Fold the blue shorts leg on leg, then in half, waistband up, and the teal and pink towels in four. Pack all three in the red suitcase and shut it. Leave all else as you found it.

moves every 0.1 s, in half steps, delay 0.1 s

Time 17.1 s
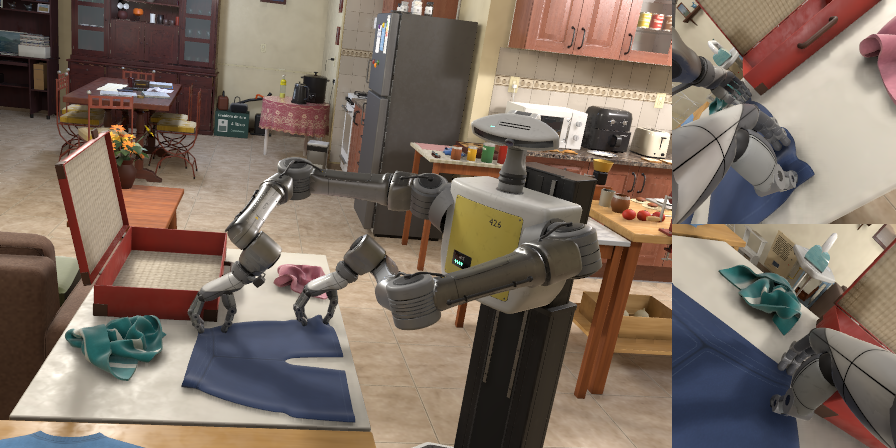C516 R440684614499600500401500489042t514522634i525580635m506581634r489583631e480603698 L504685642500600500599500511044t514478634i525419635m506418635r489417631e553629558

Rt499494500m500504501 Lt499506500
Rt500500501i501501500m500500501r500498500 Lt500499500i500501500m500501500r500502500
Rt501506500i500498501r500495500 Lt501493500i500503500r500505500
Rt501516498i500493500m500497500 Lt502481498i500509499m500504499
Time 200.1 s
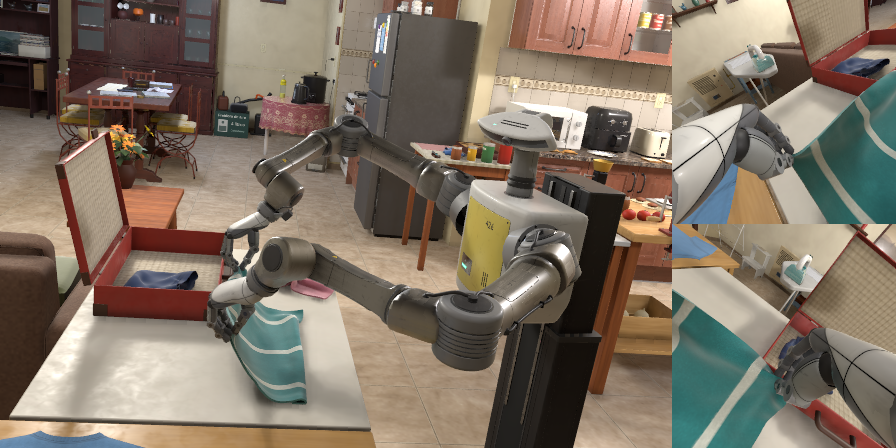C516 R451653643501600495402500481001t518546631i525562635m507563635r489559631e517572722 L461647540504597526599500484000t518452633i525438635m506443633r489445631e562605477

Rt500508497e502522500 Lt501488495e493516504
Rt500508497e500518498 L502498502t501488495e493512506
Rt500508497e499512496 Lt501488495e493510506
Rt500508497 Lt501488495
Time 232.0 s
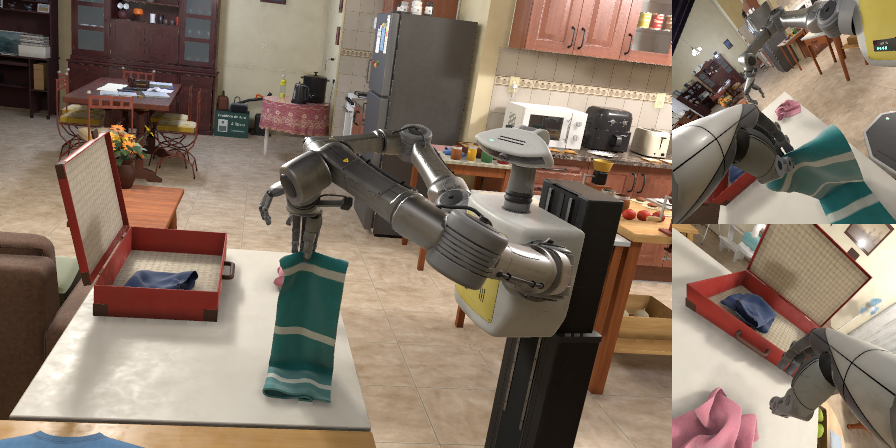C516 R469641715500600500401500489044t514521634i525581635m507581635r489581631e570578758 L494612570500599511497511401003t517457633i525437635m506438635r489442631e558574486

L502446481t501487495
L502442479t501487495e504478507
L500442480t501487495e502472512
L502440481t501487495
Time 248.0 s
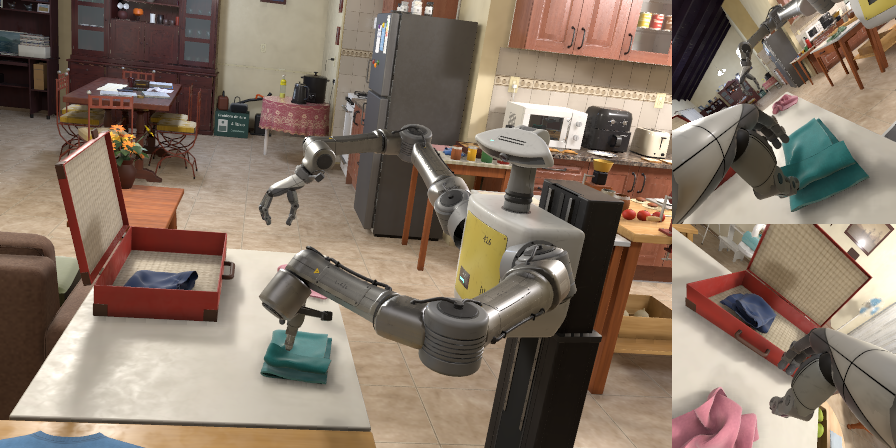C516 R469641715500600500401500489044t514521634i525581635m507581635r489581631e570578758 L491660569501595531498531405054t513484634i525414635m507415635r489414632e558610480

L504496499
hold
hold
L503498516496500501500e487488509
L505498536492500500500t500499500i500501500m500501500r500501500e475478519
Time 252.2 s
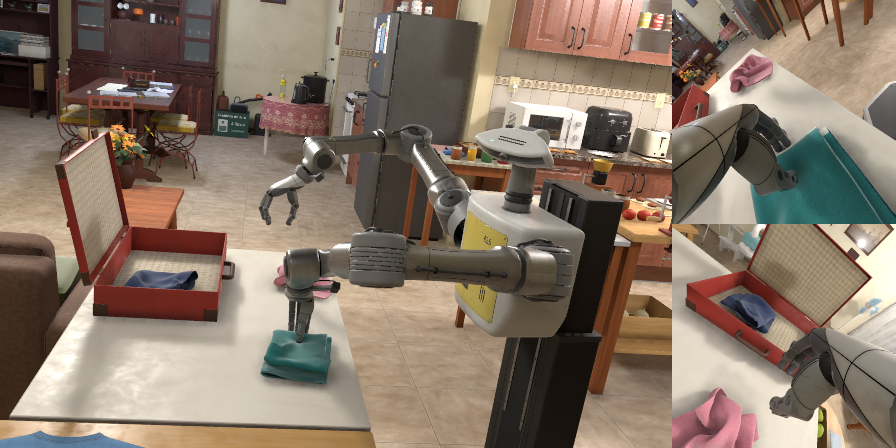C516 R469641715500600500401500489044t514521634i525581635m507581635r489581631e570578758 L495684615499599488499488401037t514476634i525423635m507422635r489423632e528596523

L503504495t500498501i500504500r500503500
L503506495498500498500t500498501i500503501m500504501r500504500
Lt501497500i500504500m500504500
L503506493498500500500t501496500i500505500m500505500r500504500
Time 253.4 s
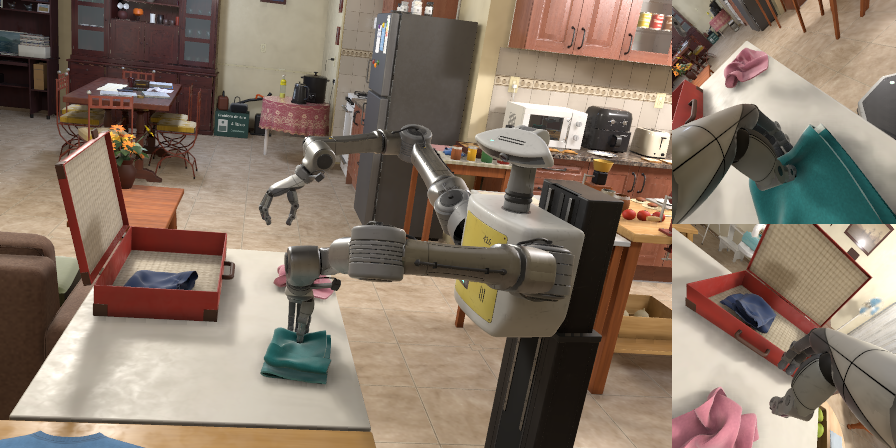C516 R469641715500600500401500489044t514521634i525581635m507581635r489581631e570578758 L495684613499598482499482402017t515468634i525435636m507435635r489436632e528594525

L503506493498500500500t500501500i499506500m500507499r500505500
L505506493498500500500i499506500r500505500
Li499507499m499507499r500505500
Li500507499m499507499r500505500
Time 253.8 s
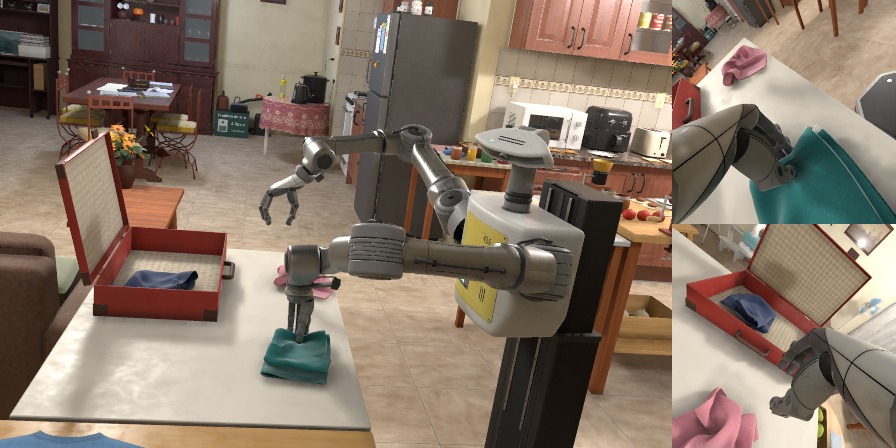C516 R469641715500600500401500489044t514521634i525581635m507581635r489581631e570578758 L495684613499598479499479402013t515469634i525440636m507440636r489442631e527593526

Li500507499m500507499r500505500
Lt501496500m500505499r500504500
Lt501487498i498506498m500504498
Lt502480495i497509496m499506496
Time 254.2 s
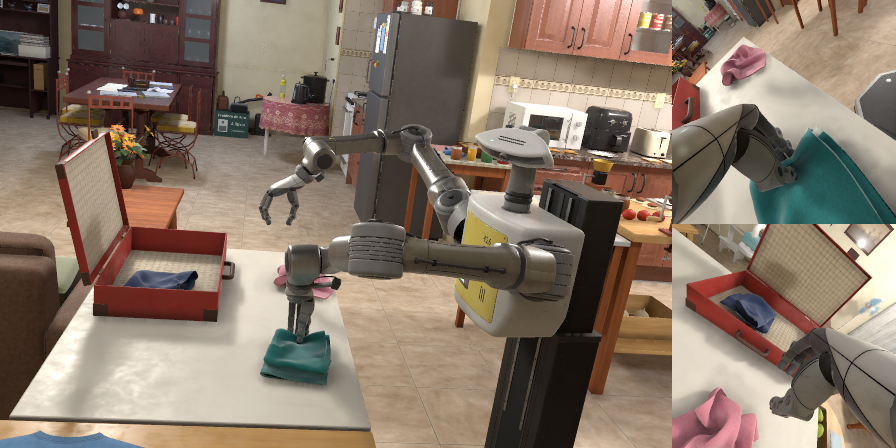C516 R469641715500600500401500489044t514521634i525581635m507581635r489581631e570578758 L495684613499598479499479402012t515472635i526444636m507444637r489447632e527593526

Lt503475493i497512495m499508496
Lt503476493
Lt502478494
Lt502478494
L502502498t503476493i497511496
L503490495504500499500t503474492i497512495m500508496
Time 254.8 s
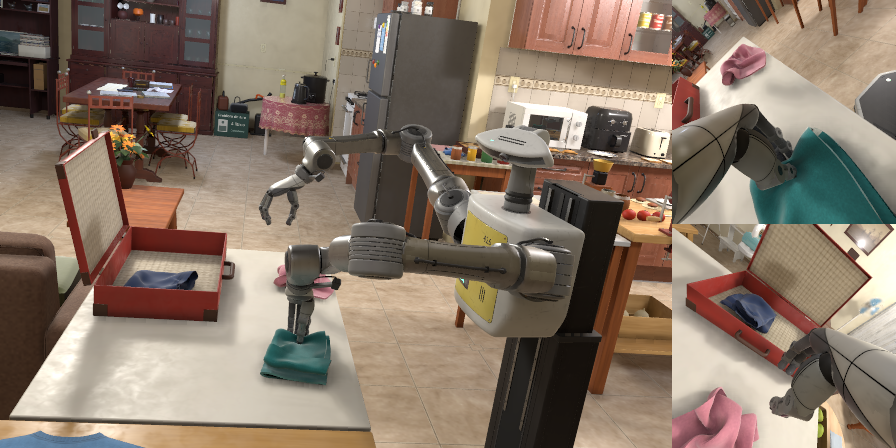C516 R469641715500600500401500489044t514521634i525581635m507581635r489581631e570578758 L495684612499598479499479402007t515469635i525447635m506445636r489448632e527593526

L503476493506500499500t503474492m500509496
L502460489508500500500t503474492i496513495
L503446487510500500500t503473492m499510496e514478471
L503440485512500500500t503473491m498511495
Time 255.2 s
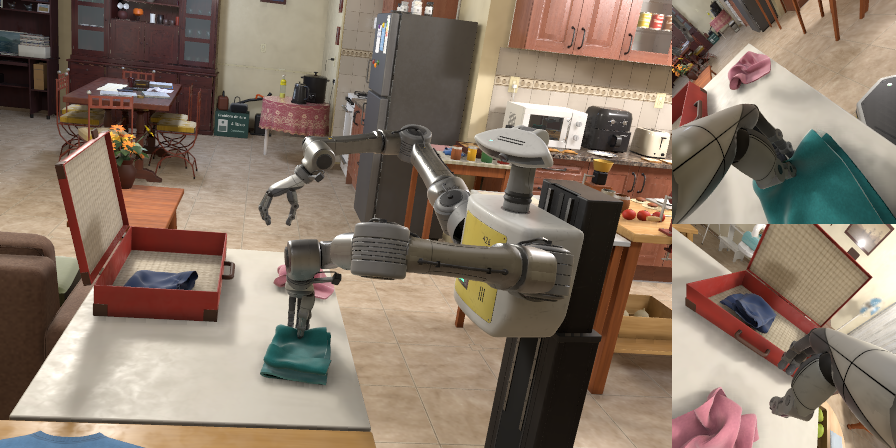C516 R469641715500600500401500489044t514521634i525581635m507581635r489581631e570578758 L495678611499599483499483401005t516468635i526448635m508444637r489447632e529591522

L503438483512500500500t503472491i496512495
L500442482510500498500t503472491
L500444478508500498500t503472491
L499444476508500500500t503473491
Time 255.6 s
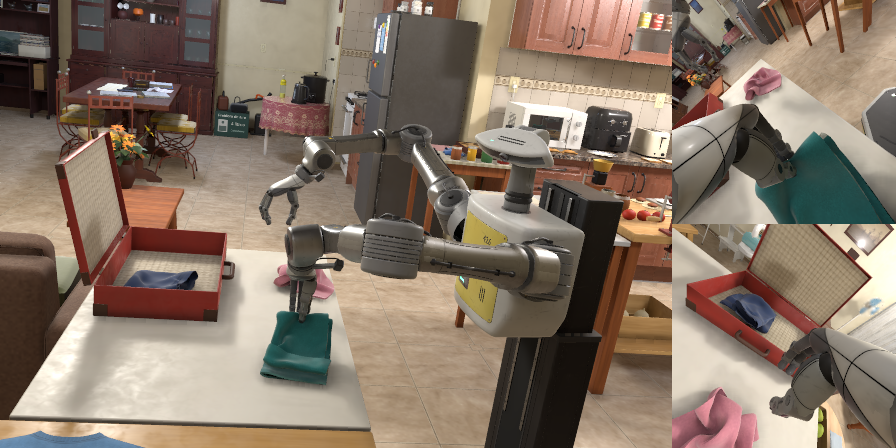C516 R469641715500600500401500489044t514521634i525581635m507581635r489581631e570578758 L495665608499600491499491400005t516467635i523448635m506445637r489448632e533587515

L501444473510500500500t503473490i498513494e520484469
L500444471510500498500t503473490e520488469
L500444471508500498500t503473491e519492472
L499446474508500498500t503473491e517496474
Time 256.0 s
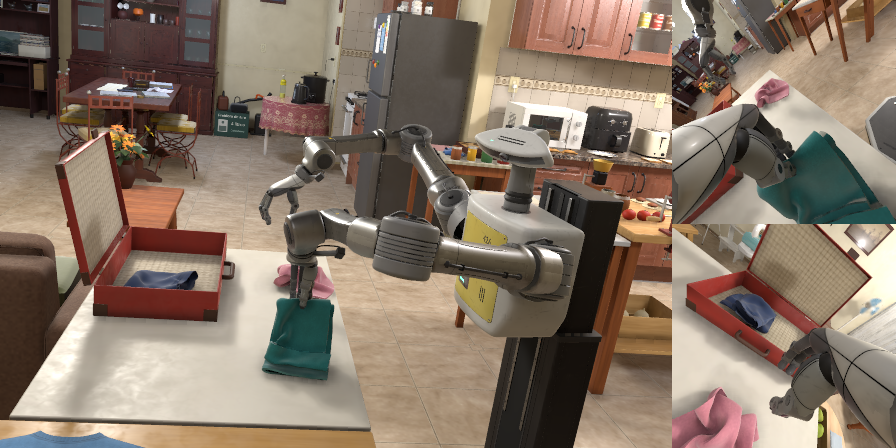C516 R469641715500600500401500489044t514521634i525581635m507581635r489581631e570578758 L495653603499600498499498400005t516467635i526447635m506444637r489447632e538584507

L500444478508500498500t503473491e516494478
L500442482508500500500t503473491e515490483
L501442484506498501500t503473491
L499442486506498499500t503474491
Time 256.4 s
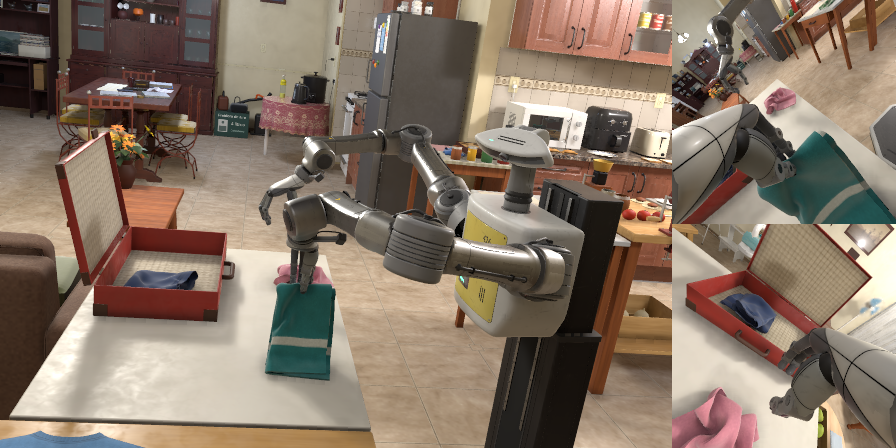C516 R469641715500600500401500489044t514521634i525581635m507581635r489581631e570578758 L494641598499600504499504400005t516466635i526447635m506444637r489447632e542581501

L500442488508498498500t503474491
L498448490506496499500t503474491
L498456492504496499500t503474491
L501466496504498499500t503474491e504486501
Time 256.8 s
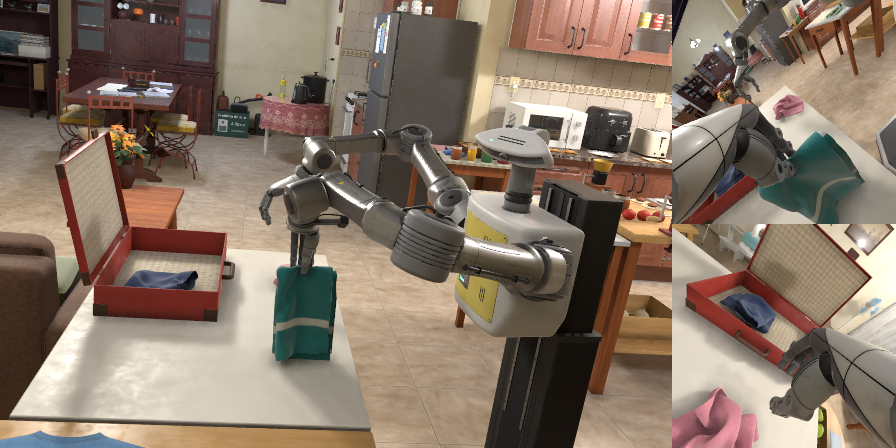C516 R469641715500600500401500489044t514521634i525581635m507581635r489581631e570578758 L493630596500600508502508400005t516466635i526447635m506444638r489447632e545579498

L502476498t503474491e504492499
L502486498t503474491e500496502
L502494498t503474491e498500502
Lt503474491
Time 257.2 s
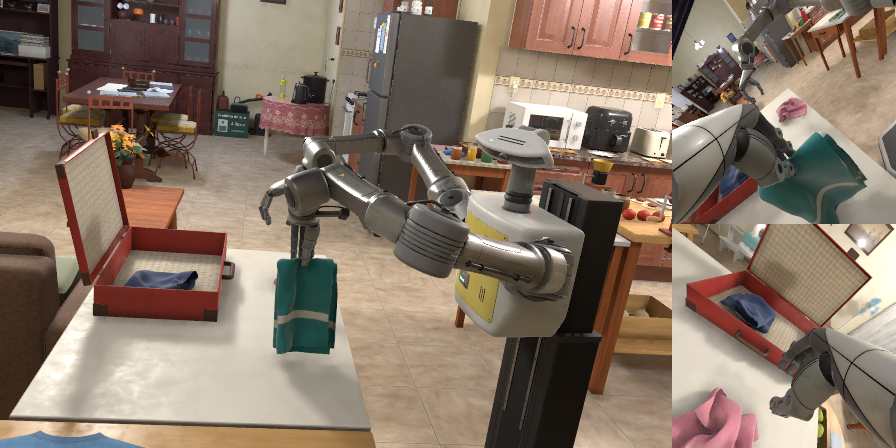C516 R469641715500600500401500489044t514521634i525581635m507581635r489581631e570578758 L493626596500600510502510401005t516466635i526447635m506444638r489447632e546576498

Lt503474491
Lt503474491
Lt503474491
Lt503474491
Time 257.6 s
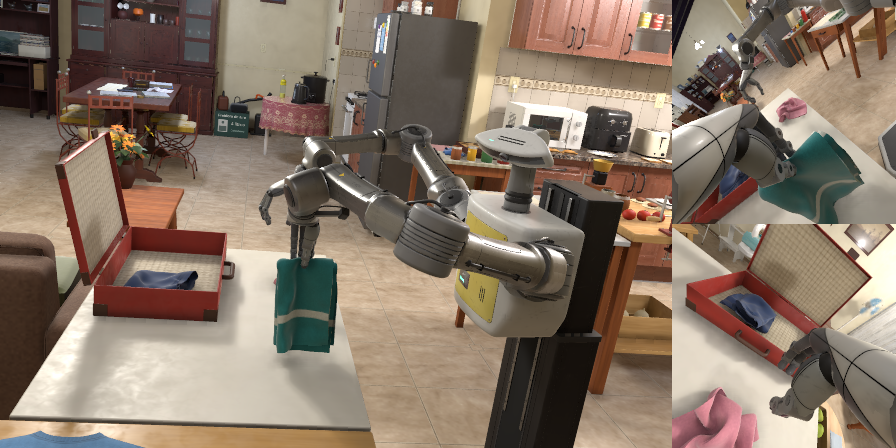C516 R469641715500600500401500489044t514521634i525581635m507581635r489581631e570578758 L493626596500600510502510401005t516466635i526447635m506444638r489447632e546576498

Lt503474491
Lt503474491
Lt503474491
Lt503474491
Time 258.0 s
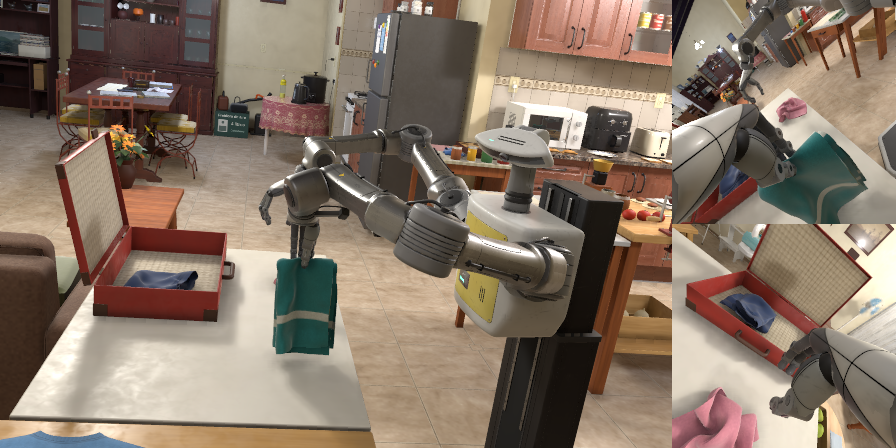C516 R469641715500600500401500489044t514521634i525581635m507581635r489581631e570578758 L493626596500600510502510401005t516466635i526447635m506444638r489447632e546576498

Lt503474491
Lt503474491
Lt503474491
Lt503474491
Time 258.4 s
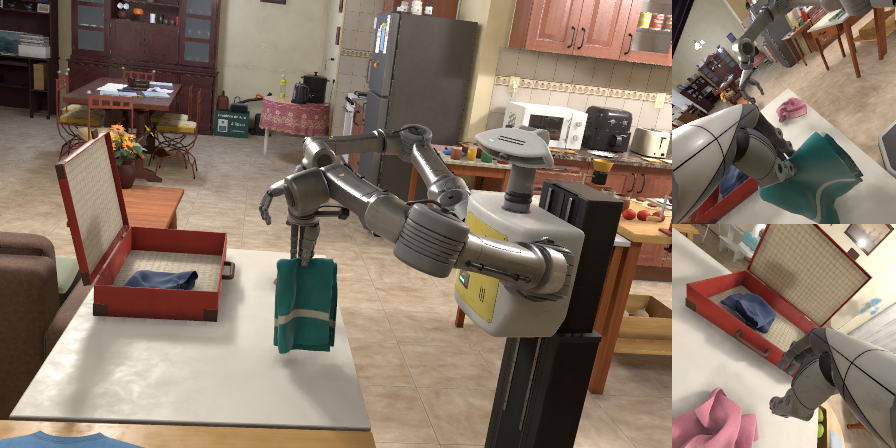C516 R469641715500600500401500489044t514521634i525581635m507581635r489581631e570578758 L493626596500600510502510401005t516466635i526447635m506444638r489447632e546576498

Lt503474491
Lt503474491
Lt503474491
Lt503474491
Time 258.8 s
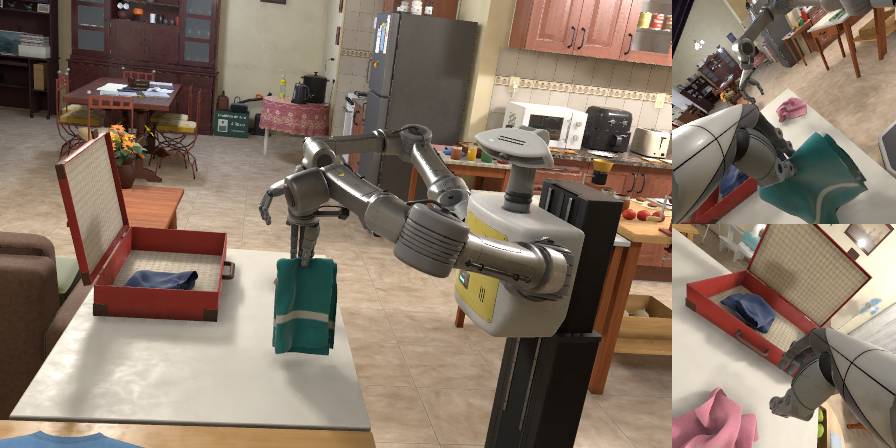C516 R469641715500600500401500489044t514521634i525581635m507581635r489581631e570578758 L493626596500600510502510401005t516466635i526447635m506444638r489447632e546576498

Lt503474491
Lt503474491
Lt503474491
Lt503474491
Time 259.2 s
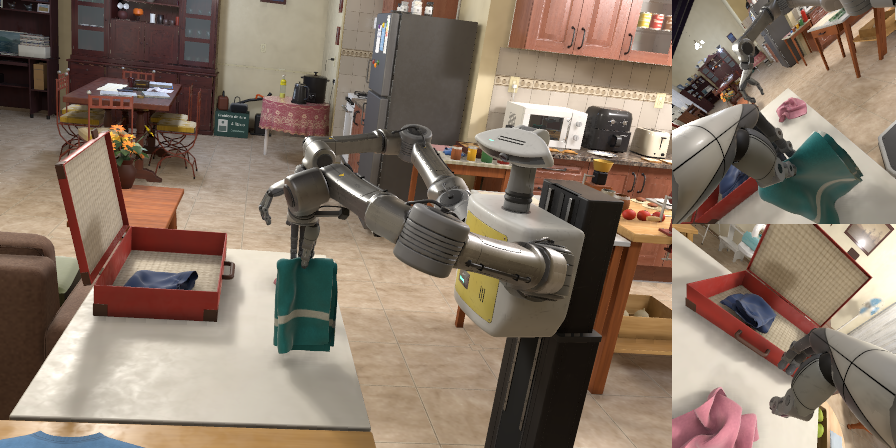C516 R469641715500600500401500489044t514521634i525581635m507581635r489581631e570578758 L493626596500600510502510401005t516466635i526447635m506444638r489447632e546576498

Lt503474491
Lt503474491
Lt503474491
Lt503474491
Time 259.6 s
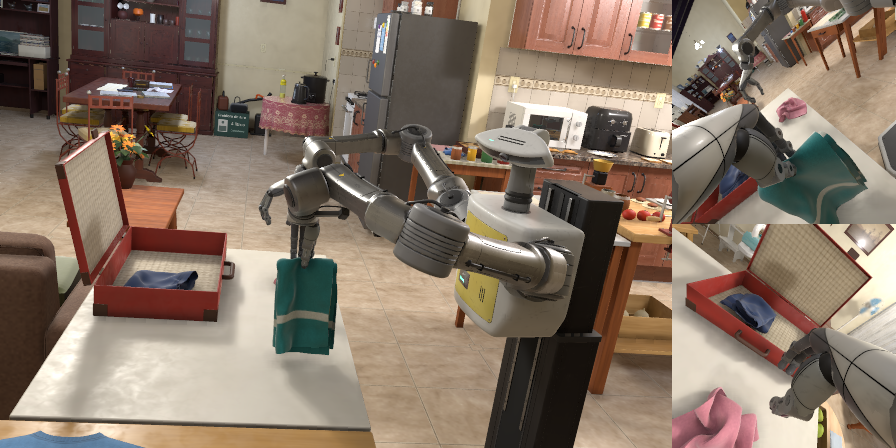C516 R469641715500600500401500489044t514521634i525581635m507581635r489581631e570578758 L493626596500600510502510401005t516466635i526447635m506444638r489447632e546576498

Lt503474491
Lt503474491
Lt503474491
Lt503474491
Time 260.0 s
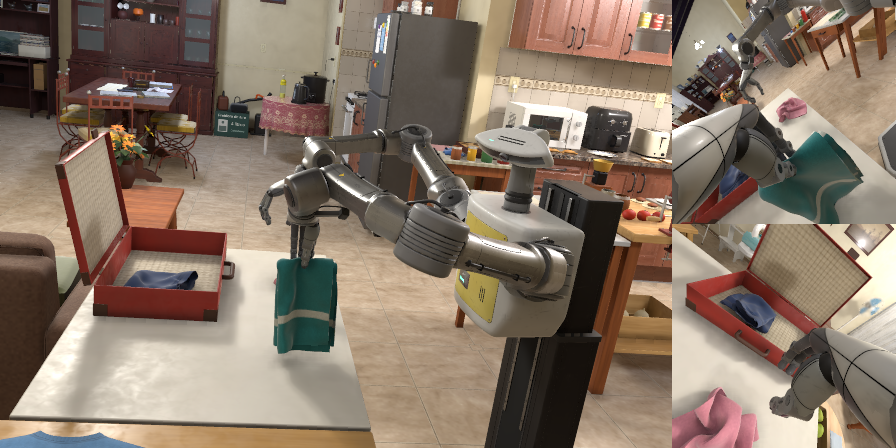C516 R469641715500600500401500489044t514521634i525581635m507581635r489581631e570578758 L493626596500600510502510401005t516466635i526447635m506444638r489447632e546576498

Lt503474491
Lt503474491
Lt503474491
Lt503474491
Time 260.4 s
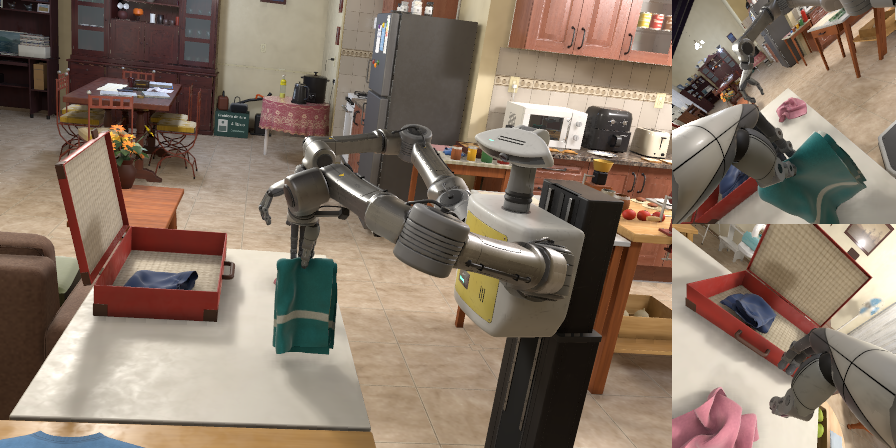C516 R469641715500600500401500489044t514521634i525581635m507581635r489581631e570578758 L493626596500600510502510401005t516466635i526447635m506444638r489447632e546576498

Lt503474491
Lt503474491
Lt503474491
Lt503474491
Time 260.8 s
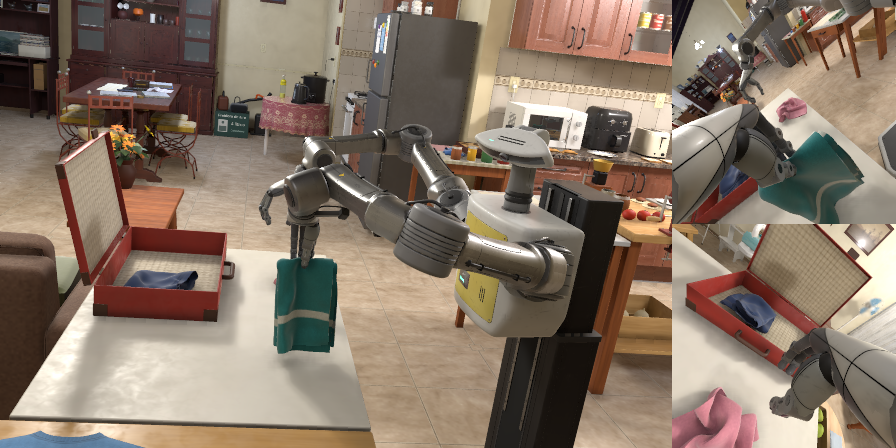C516 R469641715500600500401500489044t514521634i525581635m507581635r489581631e570578758 L493626596500600510502510401005t516466635i526447635m506444638r489447632e546576498

Lt503474491
Lt503474491
Lt503474491
Lt503474491
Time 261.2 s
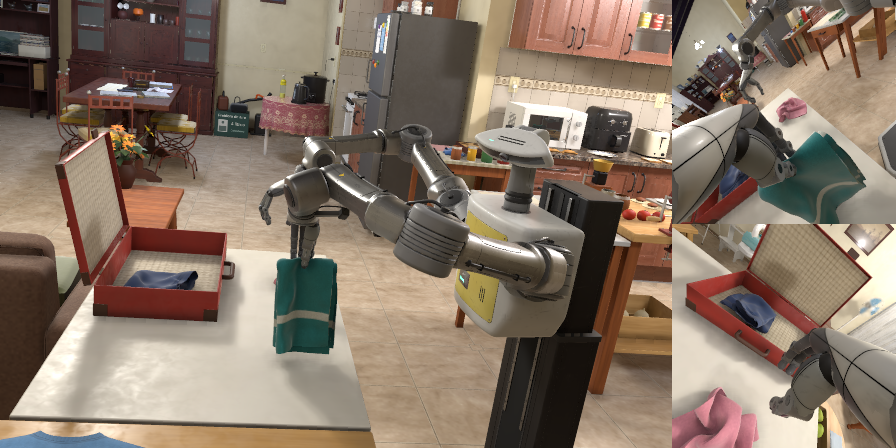C516 R469641715500600500401500489044t514521634i525581635m507581635r489581631e570578758 L493626596500600510502510401005t516466635i526447635m506444638r489447632e546576498

Lt503474491
Lt503474491
Lt503474491
Lt503474491
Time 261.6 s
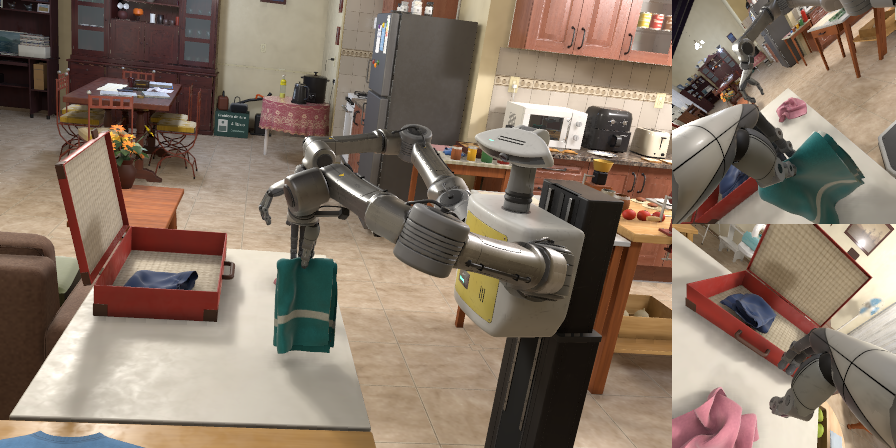C516 R469641715500600500401500489044t514521634i525581635m507581635r489581631e570578758 L493626596500600510502510401005t516466635i526447635m506444638r489447632e546576498

Lt503474491
Lt503474491
Lt503474491
Lt503474491
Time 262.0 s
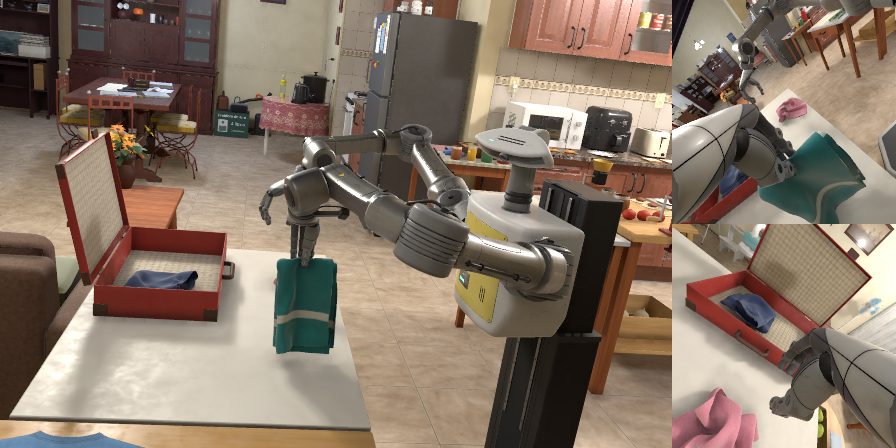C516 R469641715500600500401500489044t514521634i525581635m507581635r489581631e570578758 L493626596500600510502510401005t516466635i526447635m506444638r489447632e546576498

Lt503474491
Lt503474491
Lt503474491
Lt503474491
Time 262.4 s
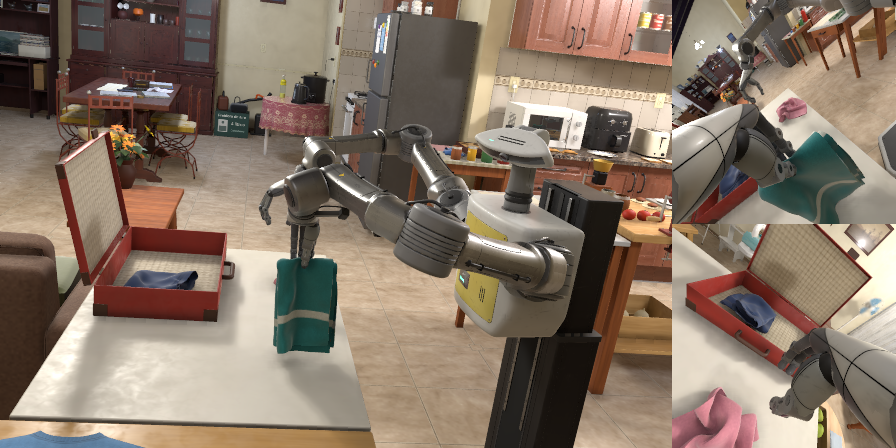C516 R469641715500600500401500489044t514521634i525581635m507581635r489581631e570578758 L493626596500600510502510401005t516466635i526447635m506444638r489447632e546576498

Lt503474491
Lt503474491
Lt503474491
Lt503474491
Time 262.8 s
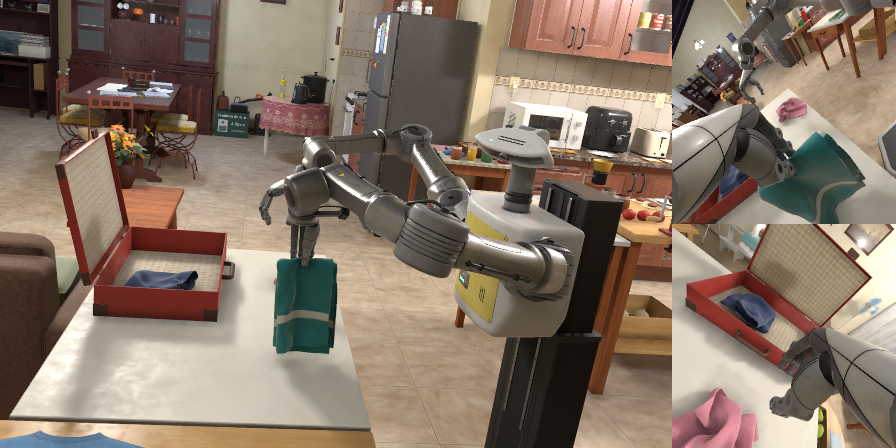C516 R469641715500600500401500489044t514521634i525581635m507581635r489581631e570578758 L493626596500600510502510401005t516466635i526447635m506444638r489447632e546576498

Lt503474491
L502496498502498502500t503474491
L501492494502490502500t503474491
L498486488502482500500t503474491
L494480483500476500500t503474491
L492478479502470500500t503474491
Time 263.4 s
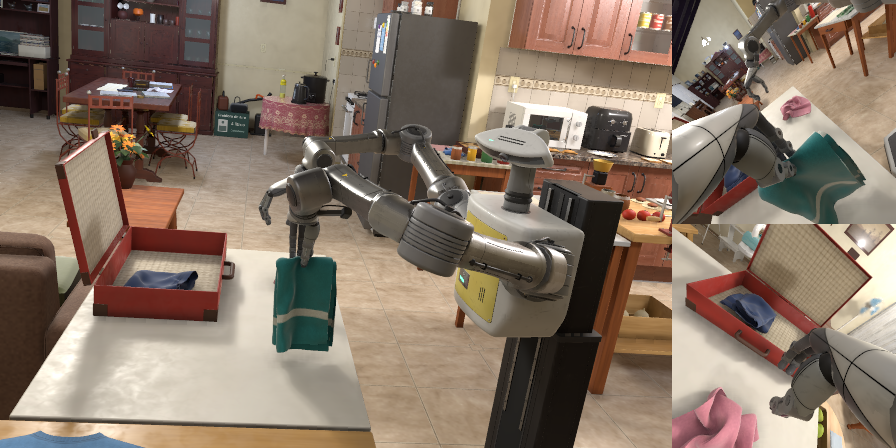C516 R469641715500600500401500489044t514521634i525581635m507581635r489581631e570578758 L493624595499599511509511401005t516466635i526447635m506444638r489447632e548575497

L492474479502466502500t503474491
L490476480502466502500t503474491
L490476480502466502500t503474491e526460497
L488478480500466502500t503474491
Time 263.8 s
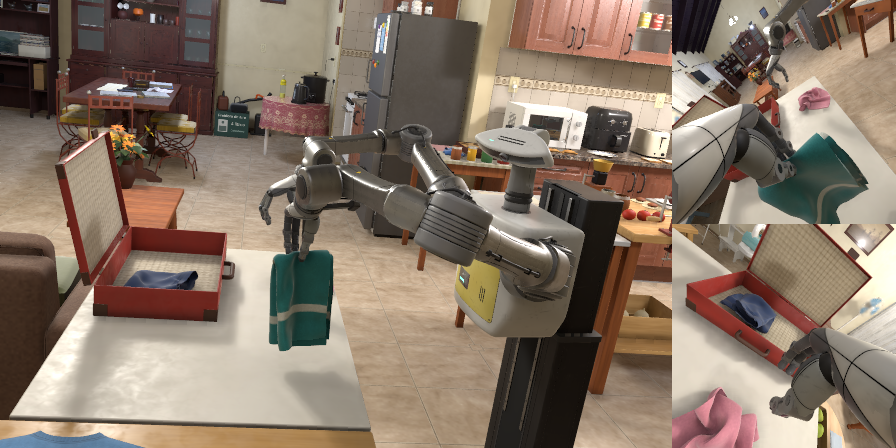C516 R469641715500600500401500489044t514521634i525581635m507581635r489581631e570578758 L490620591496599511532512406005t516466635i526447635m506444638r489447632e554568494

L488478482500466502500t503474491
L488478482502466502500t503474491
L488480482502466502500t503474491i495513494
L488482482500466502500t503474491
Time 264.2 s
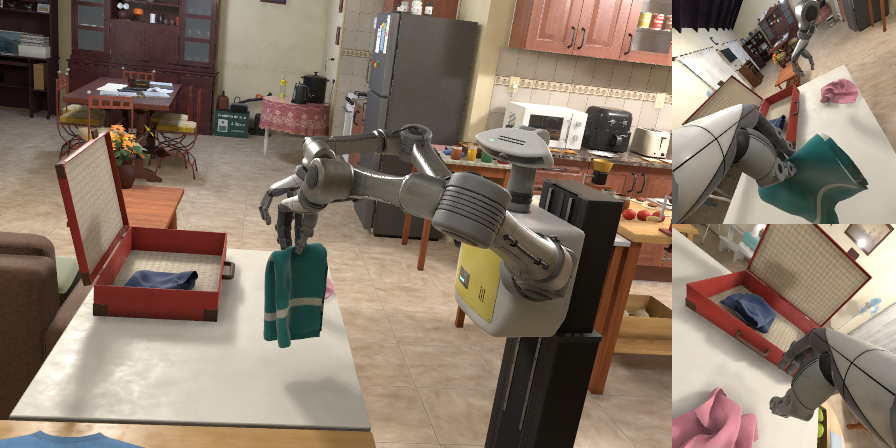C516 R469641715500600500401500489044t514521634i525581635m507581635r489581631e570578758 L486615587493599511555513417005t516466635i526447635m506444637r489447632e560560493

L486482482500466502500t503474491e515468511
L485482485500466502500t503474491
L485484485500466502500t503474491i497514494
L485486485500466500500t503474491
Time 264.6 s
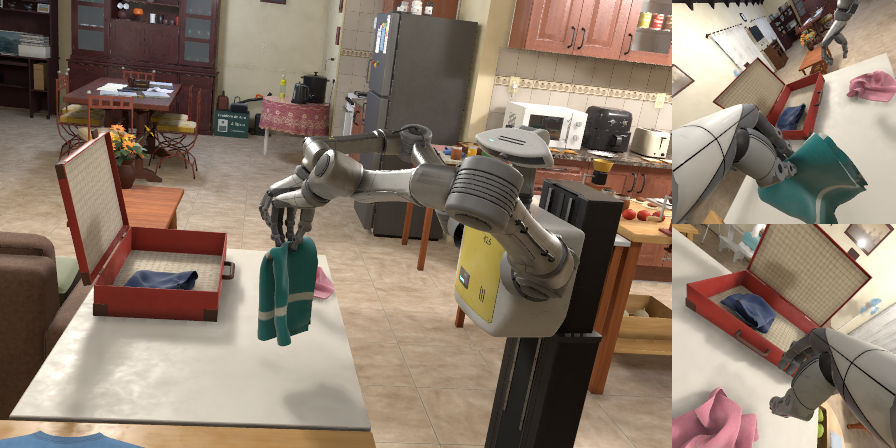C516 R469641715500600500401500489044t514521634i525581635m507581635r489581631e570578758 L483612584490599509573514434005t516466635i525447635m506444637r489447632e564553495

L485486485500466500500t503474491
L485486485500466502500t503473491i494511495
L483486485500466502500t503473491
L483488487500466502500t503473491
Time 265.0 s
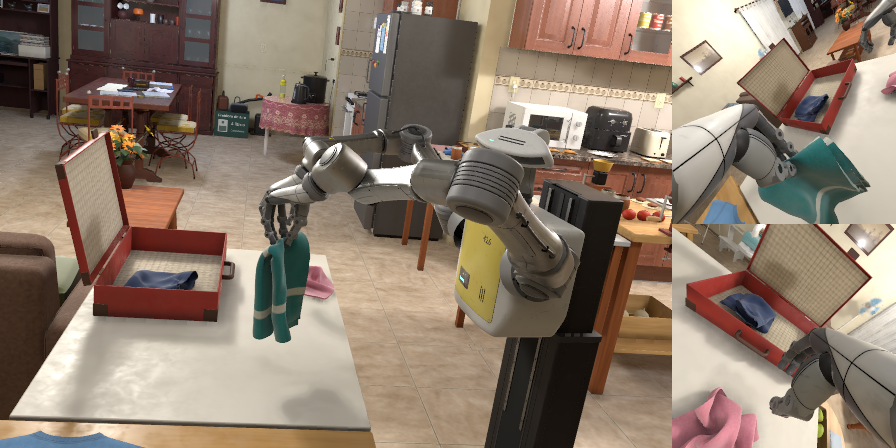C516 R469641715500600500401500489044t514521634i525581635m507581635r489581631e570578758 L479609581488599507588514454004t516467635i528449635m506444637r489447632e564551496

L481488488500466502500t503473491i494512495e488486523
L481488488498466502500t503473491
L481488488498466502500t503473491i496514494
L479490488498466502500t503473491i498514494
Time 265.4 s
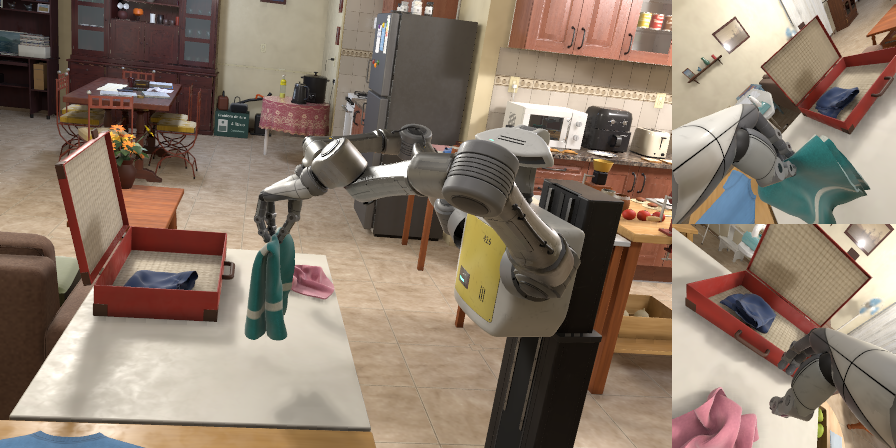C516 R469641715500600500401500489044t514521634i525581635m507581635r489581631e570578758 L474607578486599503596515478005t516466635i523447635m506444637r489448632e562548500

L477488488500466502500t503473491
L478488490500466502500t503473491i494511495
L480490490498466502500t503473490i496513494
L478492490498468500500t503473491i497514494e481486545
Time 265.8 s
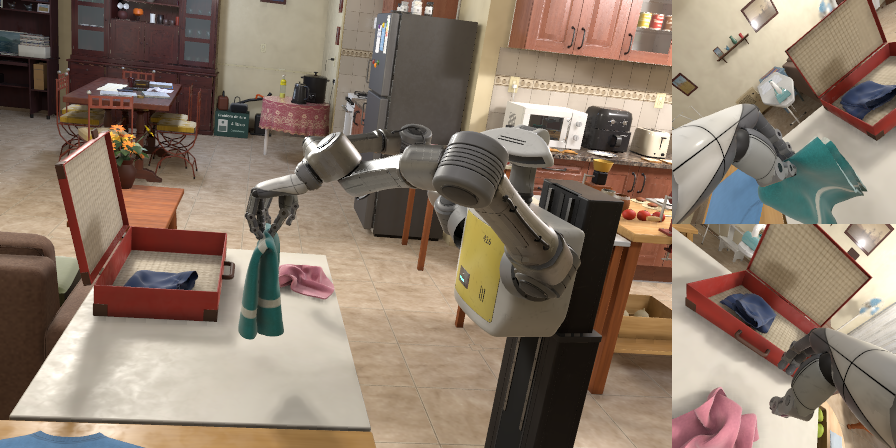C516 R469641715500600500401500489044t514521634i525581635m507581635r489581631e570578758 L469605576484599500599516499004t516466635i524447635m506445637r489448632e559546506

L476492491498466502500t503473491
L478492490498466502500t503473491
L480494492498472502500t503473491
L482496493500476502500t503473491
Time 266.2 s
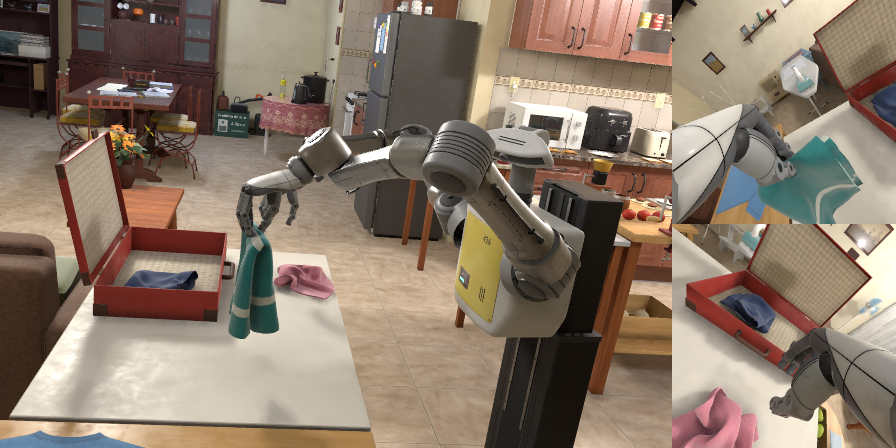C516 R469641715500600500401500489044t514521634i525581635m507581635r489581631e570578758 L464604574484599496596517524004t516466635i523447635m506445637r489448632e555544515

L489496494500482500500t503473490
L493496495498488500500t503473490
Lt503473490
L502498500500496502500t503473490
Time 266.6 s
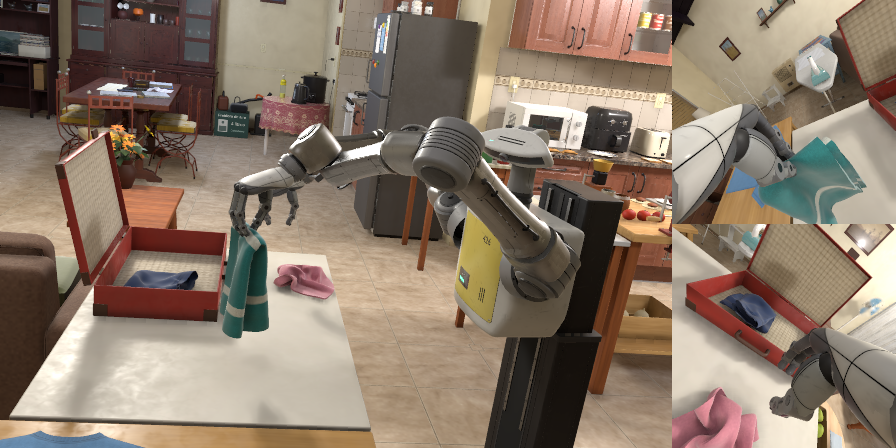C516 R469641715500600500401500489044t514521634i525581635m507581635r489581631e570578758 L460603573485599493591516539004t516467635i523447635m506445637r489448632e552544520

Lt503473491
L504498497500500500500t503473491
Lt503473491
Lt503473491
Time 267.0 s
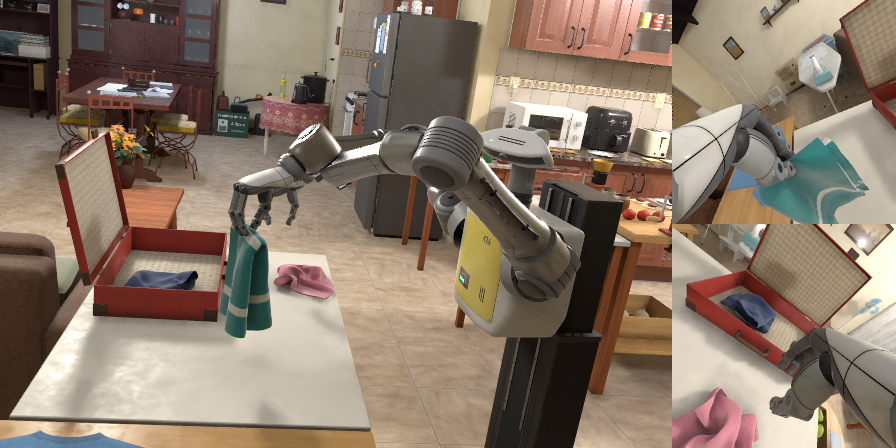C516 R469641715500600500401500489044t514521634i525581635m507581635r489581631e570578758 L459603573484599493590517541004t516467635i523447635m506445637r489448632e552544520

Lt503473490
Lt503473490
Lt503473490
Lt503473491
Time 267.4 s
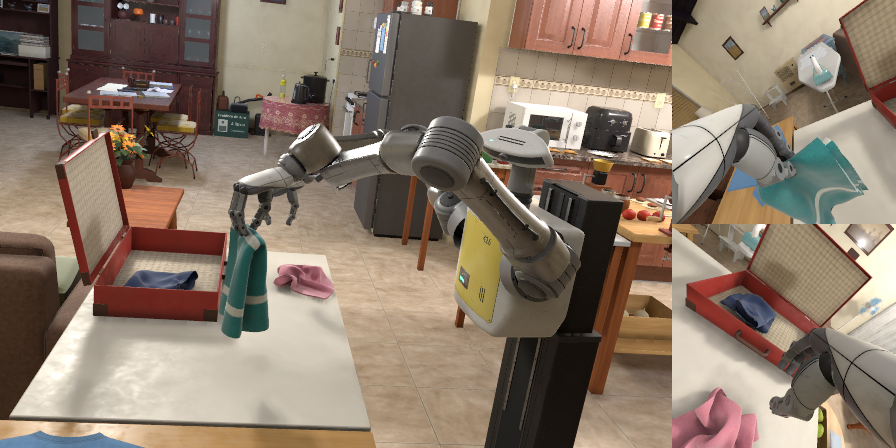C516 R469641715500600500401500489044t514521634i525581635m507581635r489581631e570578758 L459603573485599493590517541004t516467635i523448635m506445637r489448632e552544520

Lt503473491
Lt503473491 B501495498
Lt503473491 B503487494
Lt503473491 B505478489
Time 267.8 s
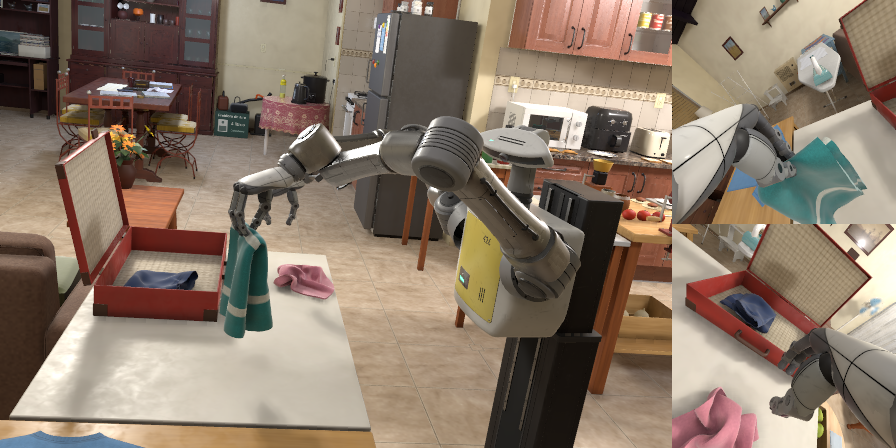C516 R469641715500600500401500489044t514521634i525581635m507581635r489581631e570578759 L459603573484599493590517541004t516467635i523448635m506445637r489448632e551544521

Lt503472491 B507469485
Lt503472490 B508461482
Lt503473490 B510454479
Lt503473490 B511449476
